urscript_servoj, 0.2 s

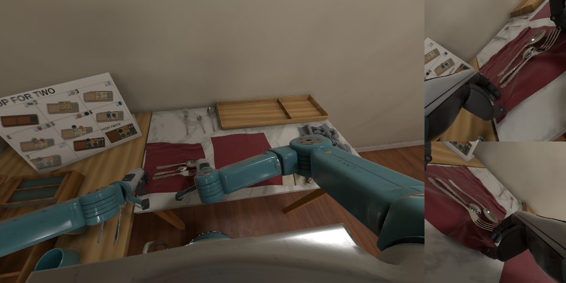R joints 60 16 -100 114 14 -95 101, 367 -3 856, 3 0 -100, 100 0 3, 20, tips 15 29 125, 21 64 125, 4 64 125. L joints 36 61 -75 134 4 -72 82, 358 224 856, 4 0 -100, -100 0 -4, 21, tips 15 -28 124, 21 -64 125, 4 -65 125. Torso joints 352. Base. Camera 127 -10 1401, 60 -8 -79, -13 -99 0
servoj([1.0506, 0.2745, -1.7393, 1.9925, 0.2358, -1.6665, 1.7607]) # right
rq_move(201) # right
set_thumb([0.015, 0.029, 0.125]) # right
set_index([0.021, 0.064, 0.125]) # right
set_middle([0.004, 0.064, 0.125]) # right
servoj([0.6229, 1.0734, -1.3167, 2.3329, 0.0739, -1.2557, 1.4282]) # left
rq_move(199) # left
set_thumb([0.015, -0.028, 0.124]) # left
set_index([0.021, -0.064, 0.125]) # left
set_middle([0.004, -0.065, 0.125]) # left
set_torso([0.352])
set_base([0.000, 0.000, 0.0000])

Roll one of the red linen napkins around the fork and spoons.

servoj([1.0512, 0.2750, -1.7392, 1.9856, 0.2341, -1.6599, 1.7583]) # right
rq_move(222) # right
set_thumb([0.015, 0.030, 0.125]) # right
set_index([0.021, 0.064, 0.126]) # right
set_middle([0.004, 0.063, 0.125]) # right
servoj([0.6209, 1.0707, -1.3180, 2.3212, 0.0693, -1.2473, 1.4286]) # left
rq_move(201) # left
set_thumb([0.015, -0.029, 0.124]) # left
set_index([0.021, -0.065, 0.125]) # left
set_middle([0.004, -0.065, 0.126]) # left
